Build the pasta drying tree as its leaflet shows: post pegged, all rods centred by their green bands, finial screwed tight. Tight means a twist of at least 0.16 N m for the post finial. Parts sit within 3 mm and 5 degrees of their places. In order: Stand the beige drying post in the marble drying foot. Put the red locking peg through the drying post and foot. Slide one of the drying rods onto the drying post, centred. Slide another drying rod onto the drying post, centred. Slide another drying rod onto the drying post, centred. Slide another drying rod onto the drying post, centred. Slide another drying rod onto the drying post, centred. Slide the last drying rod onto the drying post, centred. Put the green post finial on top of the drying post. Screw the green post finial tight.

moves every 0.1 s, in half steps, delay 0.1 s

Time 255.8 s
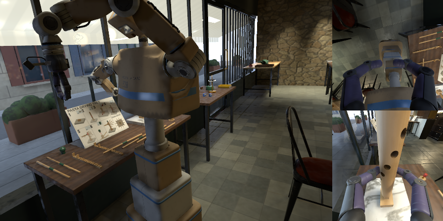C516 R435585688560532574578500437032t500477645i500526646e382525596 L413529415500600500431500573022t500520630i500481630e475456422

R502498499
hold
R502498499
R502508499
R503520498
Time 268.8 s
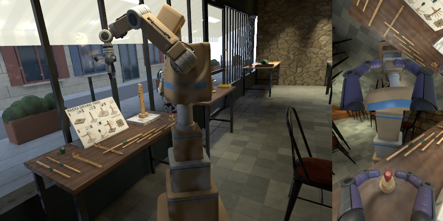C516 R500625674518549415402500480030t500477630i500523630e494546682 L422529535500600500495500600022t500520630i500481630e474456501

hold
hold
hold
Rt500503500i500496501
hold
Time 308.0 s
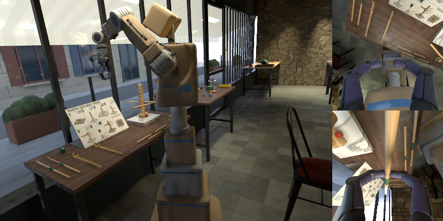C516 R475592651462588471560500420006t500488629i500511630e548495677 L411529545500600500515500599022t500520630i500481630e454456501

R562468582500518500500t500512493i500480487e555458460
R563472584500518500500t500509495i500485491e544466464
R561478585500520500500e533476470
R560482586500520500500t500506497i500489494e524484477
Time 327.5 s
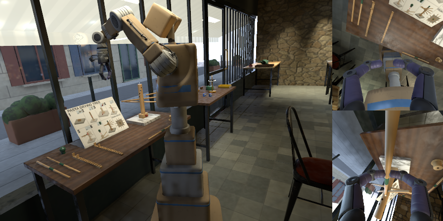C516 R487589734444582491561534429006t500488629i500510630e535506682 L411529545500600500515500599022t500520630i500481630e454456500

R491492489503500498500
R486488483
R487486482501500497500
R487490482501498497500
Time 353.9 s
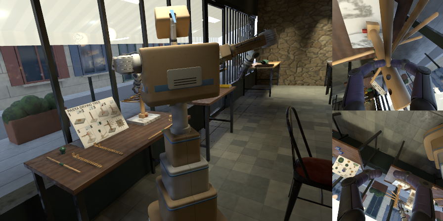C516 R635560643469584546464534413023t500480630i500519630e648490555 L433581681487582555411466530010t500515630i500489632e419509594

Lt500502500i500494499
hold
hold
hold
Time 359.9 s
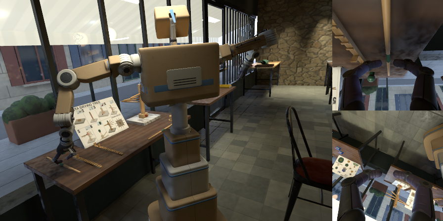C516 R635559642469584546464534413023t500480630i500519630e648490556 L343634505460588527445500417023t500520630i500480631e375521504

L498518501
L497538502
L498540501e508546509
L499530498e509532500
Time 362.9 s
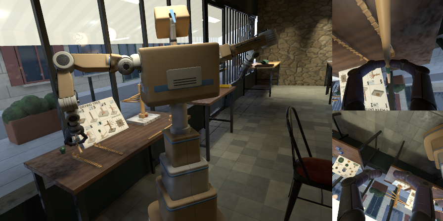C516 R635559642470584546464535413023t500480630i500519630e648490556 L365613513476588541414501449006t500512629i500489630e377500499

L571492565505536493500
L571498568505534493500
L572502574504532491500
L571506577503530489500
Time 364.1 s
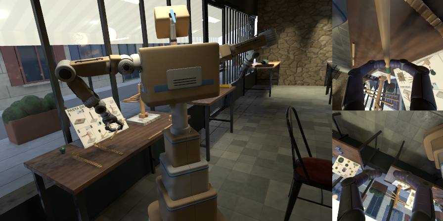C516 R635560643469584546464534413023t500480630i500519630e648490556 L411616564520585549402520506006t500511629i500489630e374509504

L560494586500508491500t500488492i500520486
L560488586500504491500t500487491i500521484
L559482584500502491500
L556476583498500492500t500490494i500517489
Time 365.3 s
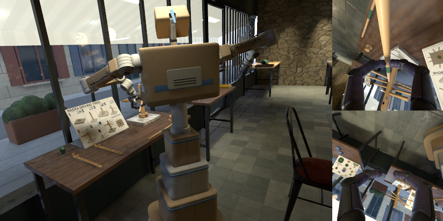C516 R635560643470584546464534413023t500480630i500519630e648490556 L445591617525582551406534492005t500511630i500489630e381535550

L517426534499486498500t500486491i500521485e524426576
L511448519497490499500e516440548
L505470509t500488492i500519487e510466526
Lt500491494i500514491e506486510
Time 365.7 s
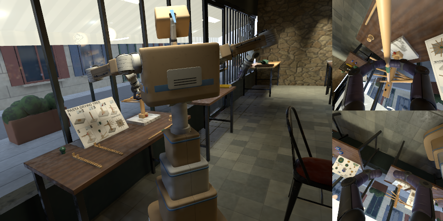C516 R635560643469584546464534413023t500480630i500519630e648490556 L449577624520582553408534483006t500511630i500489630e385521567

L498498497t500494496i500510494
hold
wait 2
L500498496
hold
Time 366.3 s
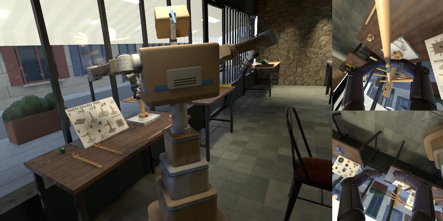C516 R635560643469584546464534413023t500480630i500519630e648490556 L449577624520582553408534482006t500512630i500489630e386519568

L500498496
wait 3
L496492505502498499500
L493488513504498500500e498488501
L494486515e499484503
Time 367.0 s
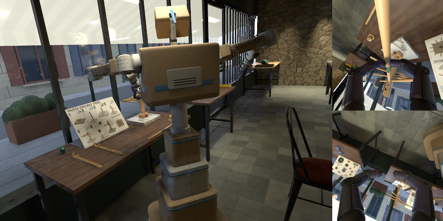C516 R635560643469584546464534413023t500480630i500519630e648491556 L449576625520582554408534482006t500512630i500489630e386518568

L495488512503500501500e499488503
Le501492502
hold
L499496498502500499500
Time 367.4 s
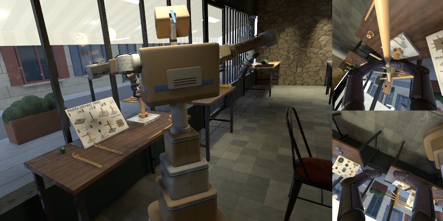C516 R635560643469584546464534413023t500480630i500519630e648490556 L448575628519581555408534482006t500512630i500489630e386516568

hold
hold
L498496501
L498496505
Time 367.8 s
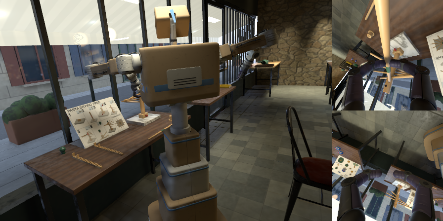C516 R635560643469584546464534413023t500480630i500519630e648490556 L448574628520581555408534483006t500512630i500489630e386516568

L496496509
L495498512
L494498515
L496498514
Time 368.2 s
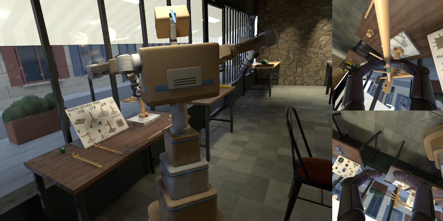C516 R635560643469584546464534413023t500480630i500519630e648490556 L447574631520581555408534483006t500512630i500489630e386517569

L496498514
L495498512503500501500
L497498506
hold
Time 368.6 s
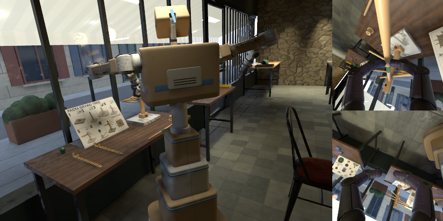C516 R635560643469584546464534413023t500480630i500519630e648490556 L447574634520581556408534483006t500512630i500489630e387517569

hold
hold
hold
hold
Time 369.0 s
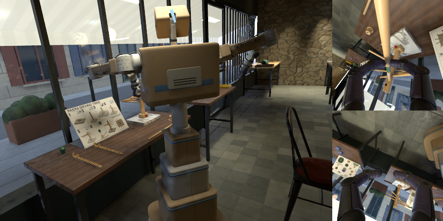C516 R635560643469584546464534413023t500480630i500519630e648490556 L447574634520581556408534483006t500512630i500489630e387517569

hold
L496496514
L491496533
L487498551
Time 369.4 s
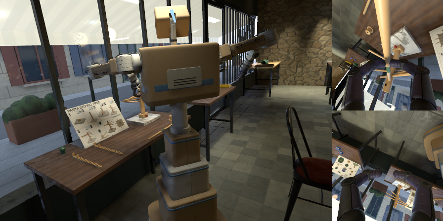C516 R635560643469584546464534413023t500480630i500519630e648490556 L446574637519581556408534483006t500512630i500489630e387517570

L486498565
L485496571t500493495i500512493
L484496573t500491494i500514491
L486496572502500499500t500490494i500516490
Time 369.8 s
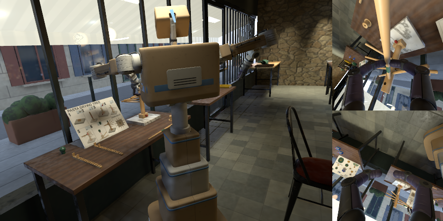C516 R635560643469584546464534413023t500480630i500519630e648490556 L444574650520581555408534483006t500512630i500489630e391518574

L484496573t500488492i500518488
L484494573t500487491i500519486
L485494571t500486490i500521485
L487496562
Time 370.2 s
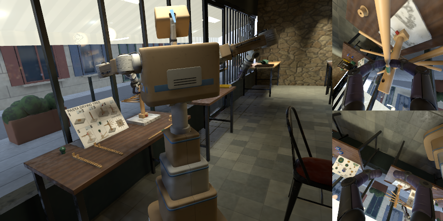C516 R635560643470584546464534413023t500480630i500519630e648490556 L441574667520581555408535483006t500512630i500489630e398517582

L489496550
L491496537
L493496525
L496496509
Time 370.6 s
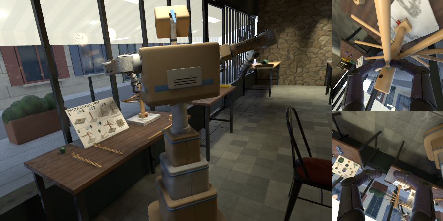C516 R635560643469584546464534413023t500480630i500519630e648490555 L438574679520581555408535483006t500512630i500489630e408514589

L498496501t500489493i500517489
Lt500493496i500512493
Li500510494
hold
hold
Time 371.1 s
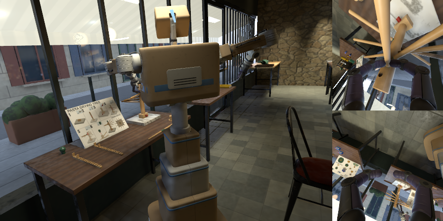C516 R635560643469584546464534413023t500480630i500519630e648490555 L438574680520581556408535483006t500512630i500489630e409514589

Lt500497498i500506497
Lt500501500i500501500
Lt500502500i500498500
Lt500504500i500495500
Lt500507501i500492500
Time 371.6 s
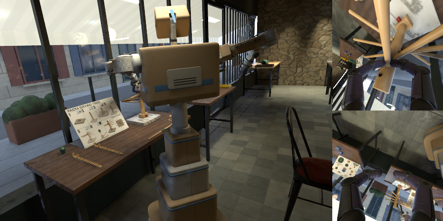C516 R635560643469584546464534413023t500480630i500519630e648490555 L438574681520581556408535483009t500514630i500488630e409514589

Lt500506500
hold
hold
hold
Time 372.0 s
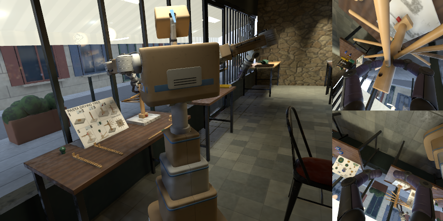C516 R635560643469584546464534413023t500480630i500519630e648490555 L438574680520581556408535483023t500520630i500481630e409514589

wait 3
L498488485
L499476473
L501464456e466482480
L503454441
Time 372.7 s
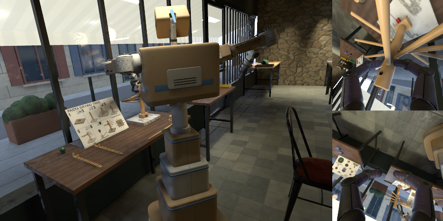C516 R635560643469584546464534413023t500480630i500519630e648490555 L438571677520580556408535483023t500520630i500481630e403512586

L508454424498504501500
L515460413499506503500
L523470407498510505500
L528480404498516508500
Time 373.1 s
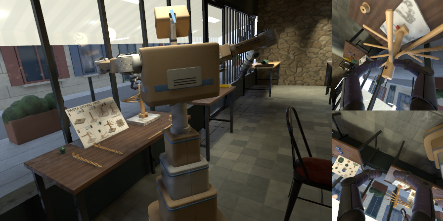C516 R635560643469584546464534413023t500480630i500519630e648490555 L440563663520580556407533485023t500520630i500481630e395510580

L537496406499522510500e479476480
L542514407498526513500e488476486
L544536415498528513500
L547554428499528514500
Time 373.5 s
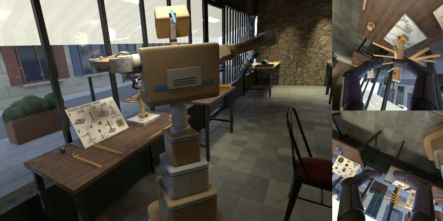C516 R635560643469584546464534413023t500480630i500519630e648491556 L449563640521582553403524501023t500520630i500481630e390507574

L546568440499530514500
L545576449498530513500
L542582456500528512500
L539584460501524511500
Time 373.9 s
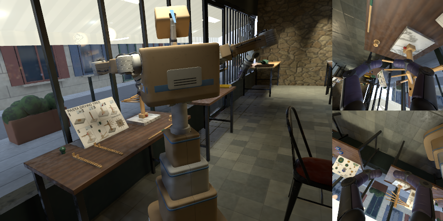C516 R635560643469584546464534413023t500480630i500519630e648491556 L459579628523585547404514522023t500520630i500481630e394517577

L536586462500522509500
L533588465500522509500
L530588467502522508500
L527588466501518506500
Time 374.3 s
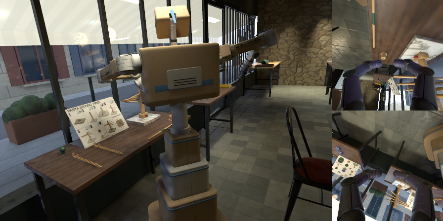C516 R635560643469584546464534413023t500480630i500519630e648491556 L467597621524586544407507537023t500520630i500481630e397528578

L526590465501516506500
L525592463503516505500
L521590460502514503500
L520584461502512503500
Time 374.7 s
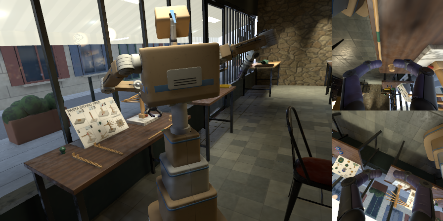C516 R635560643469584546464534413023t500480630i500519630e648491556 L473617614526588541413502549023t500520630i500481630e401543574

L515570466504508503500
L509548475503504501500
L501522486502502499500
hold
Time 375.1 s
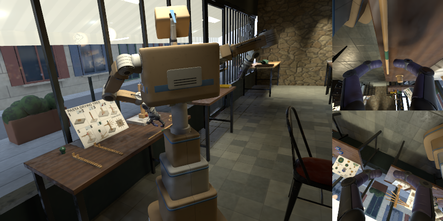C516 R635560643469584546464534413023t500480630i500519630e648491556 L477633607526588540416500555023t500520630i500481630e404553568

L499498498
hold
L499502498
L499518498
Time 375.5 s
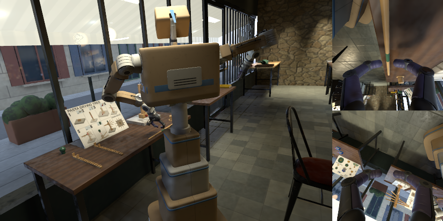C516 R635560643469584546464534413023t500480630i500519630e648491556 L477634607527588540417500555023t500520630i500481630e403553567

L499534498
L499536498e513510499
L497530499
L499524498
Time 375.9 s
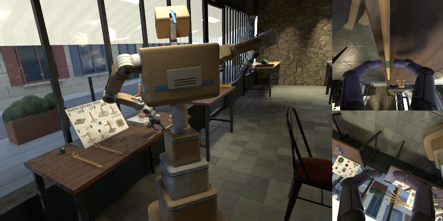C516 R635560643469584546464534413023t500480630i500519630e648490556 L477641607527588540417500555023t500520630i500481630e406555567

L498520497
L499510498
Lt500500501i500500501
L498504497
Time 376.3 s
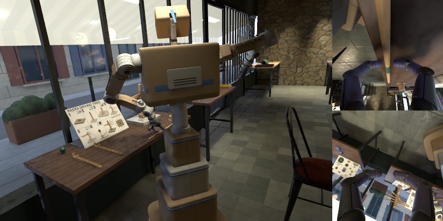C516 R635560643469584546464534413023t500480630i500519630e648490556 L477644607527587540417500555023t500520629i500481629e407556566

Lt500499501i500501501
Lt500496499i500505498
Lt500492497i500512495
Lt500487494i500519490
Lt500488495i500518491
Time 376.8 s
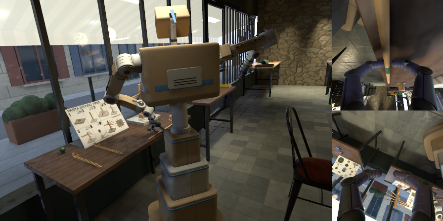C516 R635560643469584546464534413023t500480630i500519630e648490556 L477644607527588540417500555010t500514627i500488627e407557566

Lt500490496
Lt500489495i500515492
Lt500488495i500516491
Lt500488494i500517490
Lt500488494
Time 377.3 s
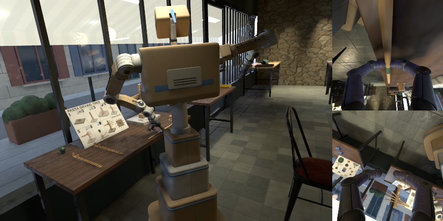C516 R635560643469584546464534413023t500480630i500519630e648490556 L477644607527588540417500555007t500512627i500489627e407557566

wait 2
L501490497
L499472498
L496446505t500489494i500518490
L493424508t500493496i500513493
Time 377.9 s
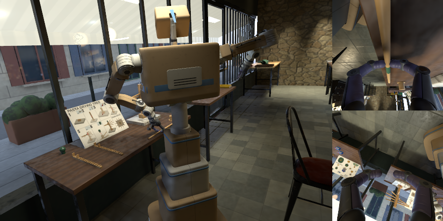C516 R635560643469584546464534413023t500480630i500519630e648490556 L477640607527588540417500555007t500512628i500488629e405554567

L492408514t500492496
L490402519t500491495i500515491e488448536
L489400525t500489494i500517489e493438545
L489398529t500488492i500519487e500434548
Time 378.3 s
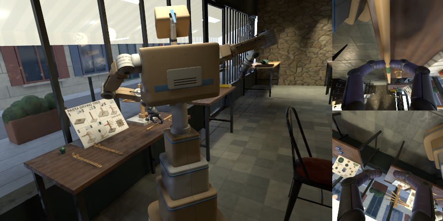C516 R635560643469584546464534413023t500480630i500519630e648490556 L475621611527587541417500555006t500512629i500489629e401544573

L490398531498498501500i500520486e504430548
L493402532497490499500t500486492i500521486e510428547
L494410533495474496500e521430546
L496418534492458491500e531422547
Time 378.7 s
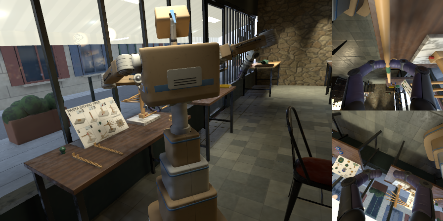C516 R635560643469584546464534413023t500480630i500519630e648490556 L473602617527587541415501553006t500511629i500489629e401533580

L500432532491450489500e537416546
L502446529493448488500e540418539
L502456524496448489500e544422533
L504460523498448488500e548424528
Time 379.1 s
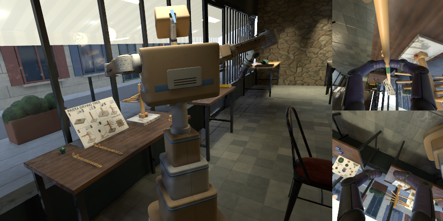C516 R635560643469584546464534413023t500480630i500519630e648491556 L473586625518588545402512515005t500510630i500489630e411512590

L506464522499448487500e551430522
L507468521501450486500e553434516
L510468522504448486500e561438514
L513468523504448486500e570442511
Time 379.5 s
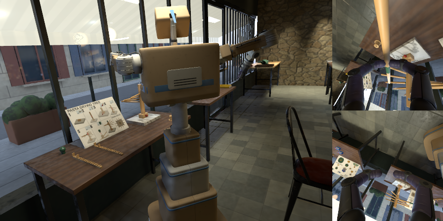C516 R635560643469584546464534413023t500480630i500519630e648491555 L475580630509586549404521482006t500510630i500489630e419500593

L516468525507448487500e577442507
L518468524508452489500e581444501
L516470521507460492500e573456496
L514474517506472494500e556468494
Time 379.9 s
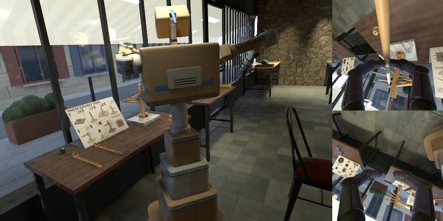C516 R635560643469584546464534413023t500480630i500519630e648491556 L478573637496584555422532445006t500511630i500488630e438485594

L508482509505484497500e535482497
Lt500488492i500520486
L500498496500500500500t500492494i500515490
L500498496t500495496i500511493
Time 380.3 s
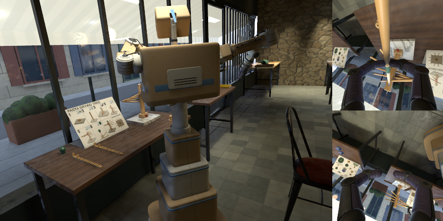C516 R635560643469584546464534413023t500480630i500519630e648490555 L480570639491582556429535438006t500511630i500488630e442483594

hold
L497496499t500494496
L489492504
L483488510500502500500
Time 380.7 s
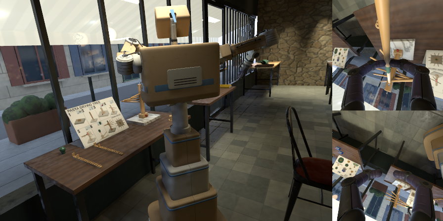C516 R635560643469584546464534413023t500480630i500519630e648490556 L480570639491582556429534439006t500511630i500489630e442483594

L484488512
L485488511499502498500
L485492511
L484494512
